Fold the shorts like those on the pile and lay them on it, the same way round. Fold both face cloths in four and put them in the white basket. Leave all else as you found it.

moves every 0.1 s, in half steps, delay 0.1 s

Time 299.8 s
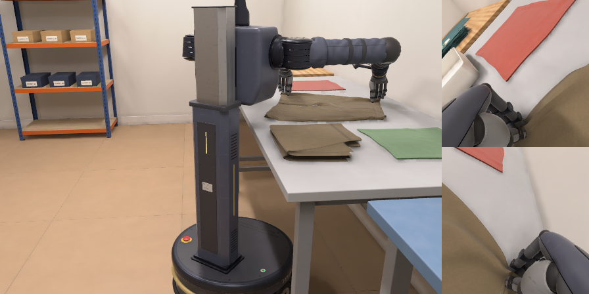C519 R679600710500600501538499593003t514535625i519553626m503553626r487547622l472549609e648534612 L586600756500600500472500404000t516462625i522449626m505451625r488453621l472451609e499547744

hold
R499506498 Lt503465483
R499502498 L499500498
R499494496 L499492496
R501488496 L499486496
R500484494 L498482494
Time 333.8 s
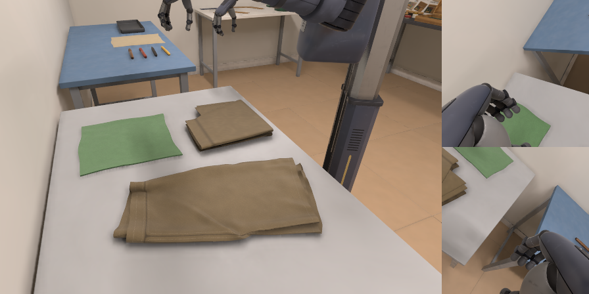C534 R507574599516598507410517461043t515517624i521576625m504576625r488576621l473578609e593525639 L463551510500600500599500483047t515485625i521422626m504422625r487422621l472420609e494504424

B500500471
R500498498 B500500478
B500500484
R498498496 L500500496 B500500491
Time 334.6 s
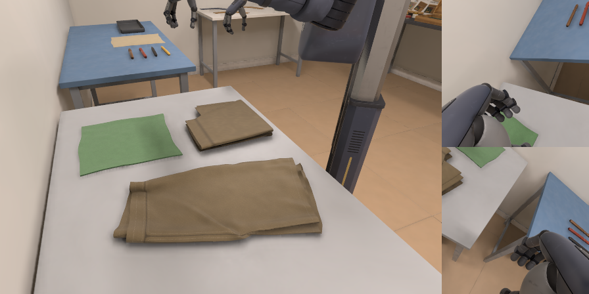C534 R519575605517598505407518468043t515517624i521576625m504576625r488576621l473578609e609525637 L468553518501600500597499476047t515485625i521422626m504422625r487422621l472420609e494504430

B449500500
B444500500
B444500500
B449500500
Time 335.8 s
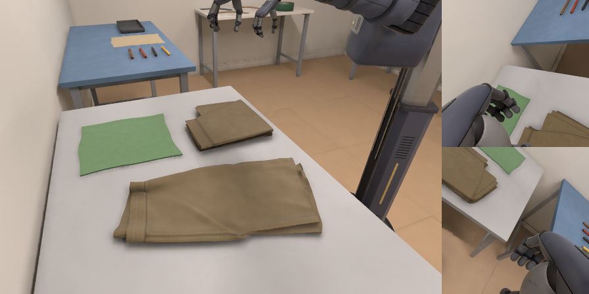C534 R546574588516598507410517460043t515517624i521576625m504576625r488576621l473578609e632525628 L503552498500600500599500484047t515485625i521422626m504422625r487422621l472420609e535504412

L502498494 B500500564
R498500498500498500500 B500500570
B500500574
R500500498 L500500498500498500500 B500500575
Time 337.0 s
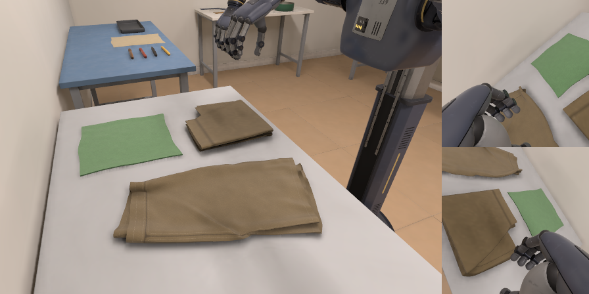C534 R509574529511598514442517421043t515517624i521576625m504576625r488576621l473578609e563525607 L516551430500600500594500535047t515485625i521422626m504422625r487422621l472420609e585504371

hold
hold
hold
hold
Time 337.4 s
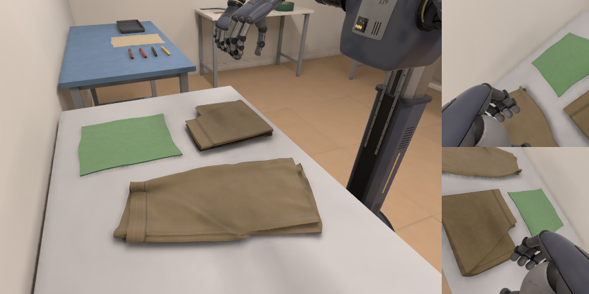C534 R509574530511598514441517421043t515517624i521576625m504576625r488576621l473578609e564525608 L515551431500600500594500535047t515485625i521422626m504422625r487422621l472420609e585504372

R497506460498508502500t500496500i500505500m500505500r500505500l500505500 L499524464502506500500t500503500i500496500m500496501r500496500l500496500
R493516422494516504500t500487500i500513500m500513500r500513500l500510500 L497550434502510500500t500512500i500488500m500488501r500488500l500488499
R491518402492518506500t500480500i500520500m500519500r500518501l500515498 L495562416502512500500t500519500i500481500m500481500r500484500l500483496
R492518400492518506500m500516500r500515500l500511498 L495562414502512502500t500515500r500486500
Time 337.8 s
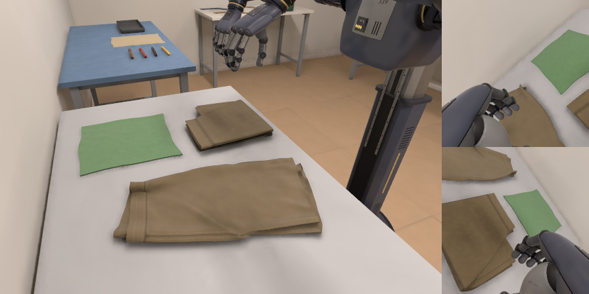C534 R508577517509599509433513427068t515506624i521589626m504588625r488588622l472589609e555524602 L515560420500600501596500529070t515495625i521410626m504411626r487411621l472407608e591511364

R493518404492518506500r500509500 L495558418502512502500r500491500e555538455
R493518410492518506500r500504499l500505498 L497558422502512502500m500498500r500496500e553532463
R491518410492518508500i500501500e437494437 L495558422502512502500
R491518408492518508500 L495558420502512500500
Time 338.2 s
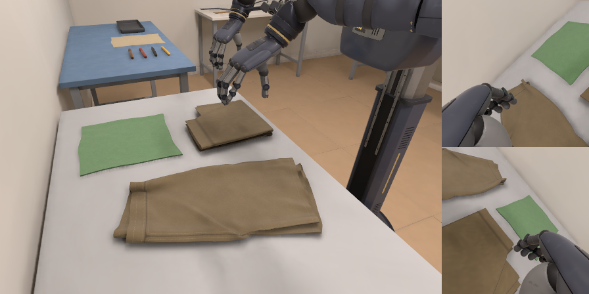C534 R506581496506600503424506436085t515497624i521597625m504597625r488597622l472597606e541523589 L514573402499600503598500520086t515504625i521403626m504403625r487402621l473405607e602519355

R491516404492518506500 L495558418504512500500
R493520404492518506500 L495560418504512502500
R497526406494518504500 L495558420502512502500
R501532406496518502500 L497556422502512502500
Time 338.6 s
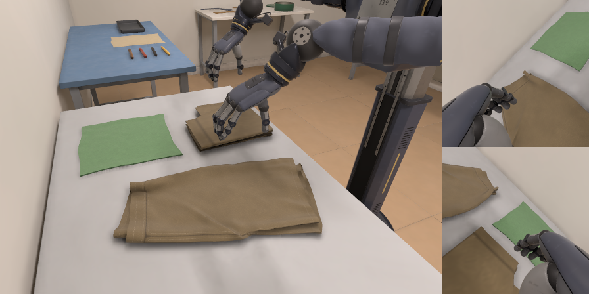C534 R504585475502600497416501446085t515497624i521597625m504597625r488598621l472598606e528526571 L512586384499600505599500511086t515504625i521403626m504403625r487402621l473405607e610526351

R503534406498518500500e460518391 L497558422502512502500e520520492
R503536404498518500500e468518389 L495560418502512502500e512516496
R503536404498518502500 L495558418502512502500e502526500
R505536404498516502500 L495556426500512500500
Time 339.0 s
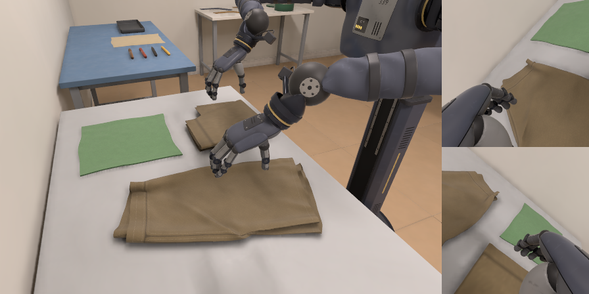C534 R505593454502600496409500458085t515497624i521597625m504597625r488598621l472598606e521530547 L512598367499600507600501501086t515504625i521403626m504403625r487402621l473405607e613531351

R505536404498516500500 L497546454500508500500
R503536406498518500500 L496536484
R503534406498518502500 L498530496
R503534406498518502500e520526392 L498528498
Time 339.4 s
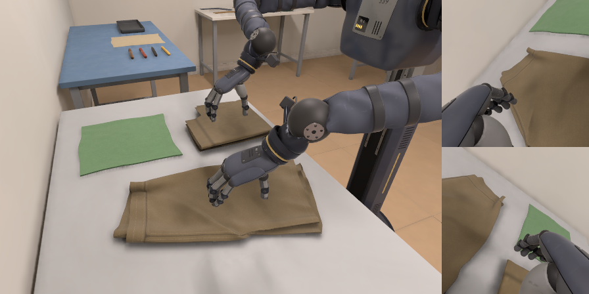C534 R506601433501600495404500470085t515497624i521597625m504597625r488598621l472598606e522538523 L511607361499600507600501498086t515504625i521403626m504403625r487402621l473405607e611536352

R503536404498518502500e528522394 L498528496
R503536408498516502500 L498530498
R505540434498510500500 L498530498
R503542464e527538462 L496528498e490508504
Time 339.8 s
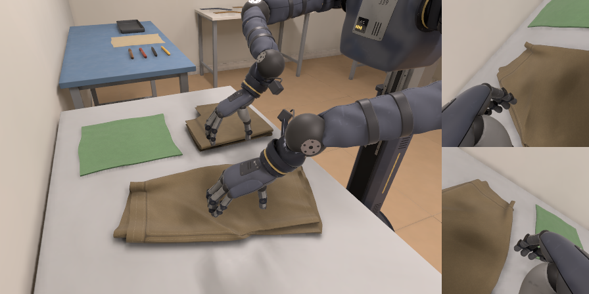C534 R507609414501600494402500481085t515497624i521597625m504597625r488598621l472598606e528544502 L510614360499600507600501498086t515504625i521403626m504403625r487402621l473405607e610540353

R500544480e522546478 L498530498
R500544480e526550480 L496528500
R502546476e530550478 L498530498
R502544476e530546478 L498528496
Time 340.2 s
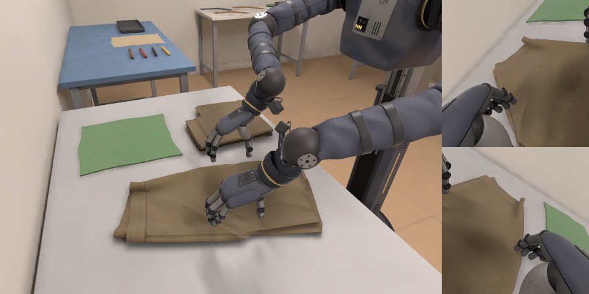C534 R507619410501600493402500481085t515497624i521597625m504597625r488598621l472598606e534554497 L510620360499600507600501498086t515504625i521403626m504403625r487402621l473405607e608542354

R502526486 L500518496
hold
hold
R500500502 L500500502
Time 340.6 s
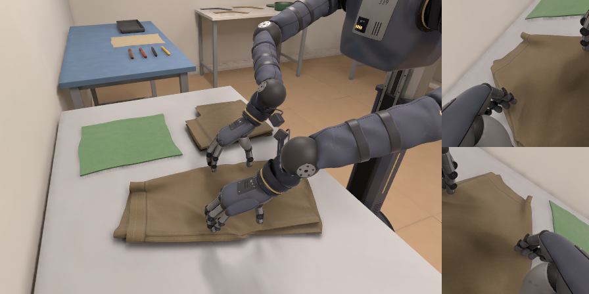C534 R507622408501600493402499481085t515497624i521597625m504597625r488598621l472598606e536557495 L510623359499600507600501498086t515504625i521403626m504403625r487402621l473405607e607544355

R500502500
R500506500 L500506502502496500500
R500510502 L500510504502494500500
R500512504 L500512508502492500500
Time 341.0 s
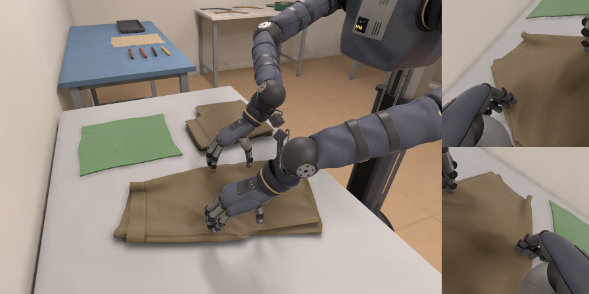C534 R507624408501600493402499481085t515497624i521597625m504597625r488598621l472598606e537558495 L510624359499600508600501500086t515504625i521403626m504403625r487402621l473405607e607544355

R500514502 L500512508504492500500
R500514502 L500512506504492500500
R500512500 L500514504502492500500
R500512500 L500512504
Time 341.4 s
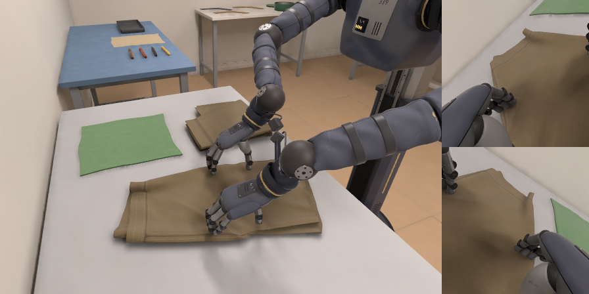C534 R507627408500600493402499481085t515497624i521597625m504597625r488598621l472598606e538559495 L509627361498599510600501506086t515504625i521403626m504403625r487402621l473405607e606545355

R502512502e506512500 L500512502
R500510502e508516502 L500512500
R498510500e510518502 L500512500i500499500r500503500l500499500
R500512500 L500510500t500495501i500501500m500501500r500505500l500501501
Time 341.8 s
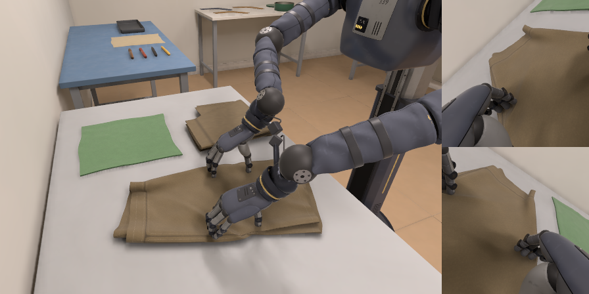C534 R507629408501600493402499481085t515497624i521597625m504597625r488598621l472598606e539563495 L509629361498599510600501507086t515504625i521402626m504403625r487403621l473405607e606546356

R502512500 L500510500t500490501i500504501m500503500
Li500505501
hold
Lt500497500i500501500r500502500l499500500
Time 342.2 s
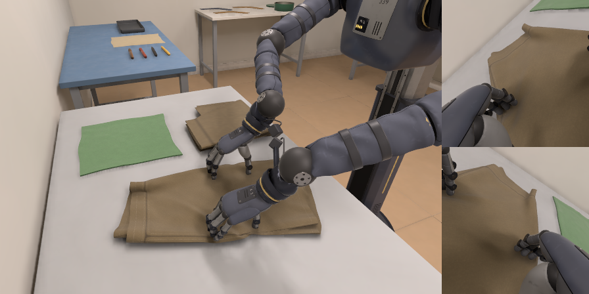C534 R507630408500600493402499481085t515497624i521597625m504597625r488598621l472598606e540563495 L509630361498599510600501507076t515496625i521407627m504404625r487407621l473408608e605547356

Rt500499500 L500504500t501500500i500500499
Rt500505500i500495500m500495500r500495500l500497501 Lt500499500m500502500
Rt500513500i500488500m500487500r500487500l500490504 Lt501487500i500506500m500505500r500501500
Ri500488500r500487500l500492503 Lt501475499i499513501m500509500r500502500l500499500
Rt500513500i500488500m500488500r500487500l500490502 Lt502470497i499516501m500511500l499500500
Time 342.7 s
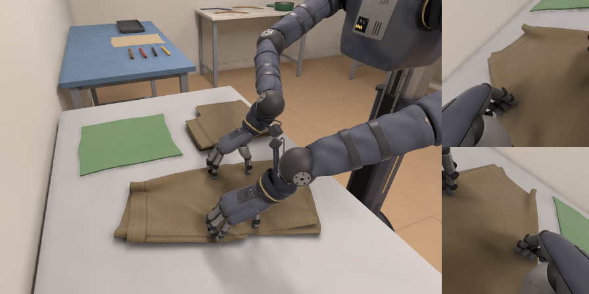C534 R507630408500600493402499481071t515504624i521589625m504591625r488589621l472592608e540563495 L509630361498599510600501507069t515492625i521410626m504407625r487409621l473409609e605547356

Rt500512500i500488500m500488500r500488500l500487500 Lt501474495i500515499m500512499r500506500l500504501
Rt500512500i500490500m500488500r500495500l500489500 Lt501478492i500518496m500516498r500513500l500512501
Ri500495500m500494500r500495500l500496500 Lt501483493i500518495m500519498r500519500l500518500
Rt500503500i500498500m500495500l500498500 Lt500496499i500510498m500513500r500516500l500515499
